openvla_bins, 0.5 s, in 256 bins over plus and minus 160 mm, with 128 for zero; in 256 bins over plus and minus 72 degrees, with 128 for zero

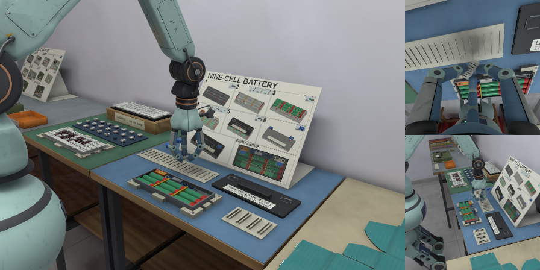R -50 61 936, -4 93 36, 17 36 -92, 18, tips 0 -19 146, 14 8 145, -14 9 145. Base. Camera 442, 2 -94 -34

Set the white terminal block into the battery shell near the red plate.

161 168 49 125 197 156 6 128 128 128 128 128 128 128 127 128 128 128 128
